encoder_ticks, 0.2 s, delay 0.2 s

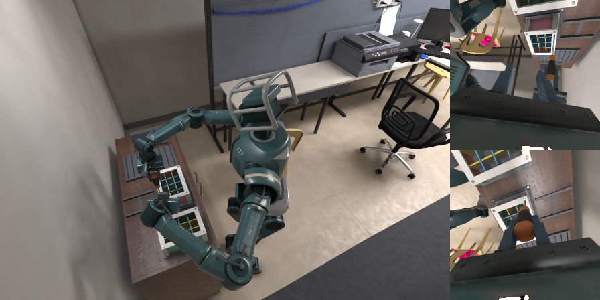R joints 100 -12 -84 48 95 -98 -48, 508 106 1088, 0 2 -100, 95 32 1, 29. L joints 109 78 -91 106 -43 82 -57, 389 258 1161, 1 -71 -71, 100 1 0, 46. Torso joints 419. Base. Camera 141 758 1975, 4 -69 -72, -100 -6 -1
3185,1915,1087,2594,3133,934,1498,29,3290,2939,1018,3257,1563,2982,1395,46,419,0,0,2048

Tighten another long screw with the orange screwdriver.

3175,1904,1103,2573,3118,920,860,0,3289,2939,1017,3258,1563,2980,1394,46,419,0,0,2048
